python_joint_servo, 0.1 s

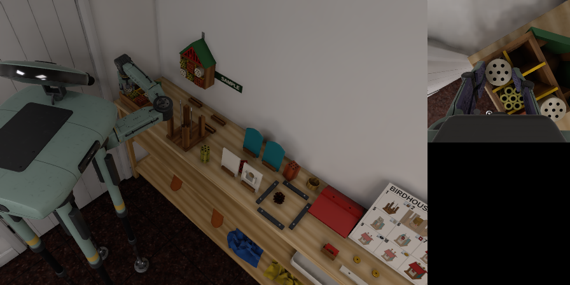R joints 46 94 -77 105 87 -83 29, 782 95 108, 31 18 -93, 51 -86 0, 50. Torso joints 612. Base. Camera -506 -652 1187, 67 11 -73, 22 -97 6
arm.servo_j([0.810, 1.642, -1.350, 1.832, 1.523, -1.443, 0.498])
arm.gripper.move(0.050)
torso.move(0.612)
base.move(0.000, 0.000, 0.000)

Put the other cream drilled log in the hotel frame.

arm.servo_j([0.810, 1.642, -1.351, 1.834, 1.519, -1.443, 0.509])
arm.gripper.move(0.061)
